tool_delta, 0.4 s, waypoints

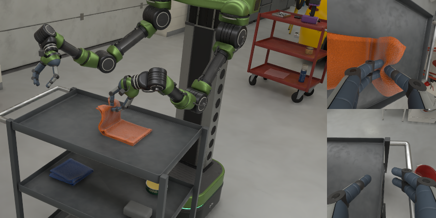R -481 674 1550, -20 79 -58, -95 0 31, 40, tips 0 -29 145, 12 28 147, -12 28 147. L -146 697 1413, -50 86 8, -77 -49 41, 1, tips 0 13 146, 12 -4 147, -12 -6 145. Camera 1637, 4 44 90, 100 -8 0

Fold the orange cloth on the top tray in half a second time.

R500500500500500500499t500500500i500500500m500500500 L501435491470499495499t500473485i500521489m500518491
